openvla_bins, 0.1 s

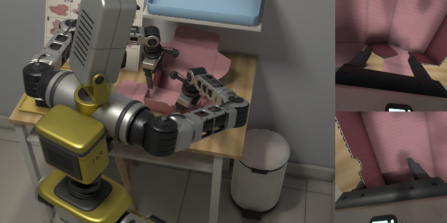R 51 -8 2045, -26 56 79, 43 -66 62, 81. L -49 -139 2091, 5 65 76, -35 72 -60, 95. Base. Camera 1457, -1 -71 -71

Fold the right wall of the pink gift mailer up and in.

128 128 128 128 128 128 188 126 130 122 123 126 130 219 128 128 128
